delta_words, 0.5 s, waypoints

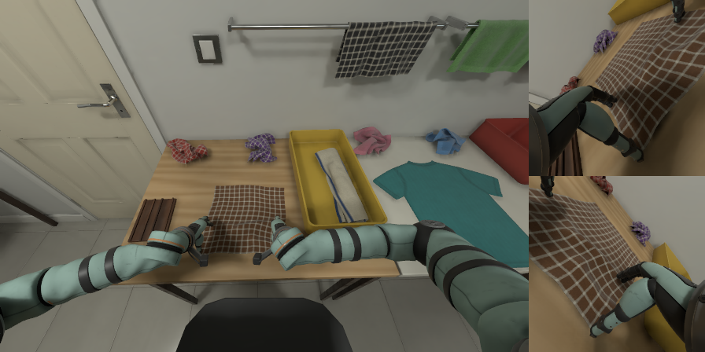R 38 597 242, 0 100 0, -9 0 100, 81, tips 12 -10 103, 18 89 104, 3 90 105. L -188 597 241, 0 100 0, -14 0 -99, 81, tips 12 11 103, 18 -89 104, 3 -89 105. Base. Head 0 46. Camera 619, 0 77 64, 100 0 0

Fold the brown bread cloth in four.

R right 4 up 21 away 15 cw 1 close 5t500510502i499494502m500496500 L right 2 up 22 away 16 ccw 2 close 5t500492502i500505501m500504500 B500500500
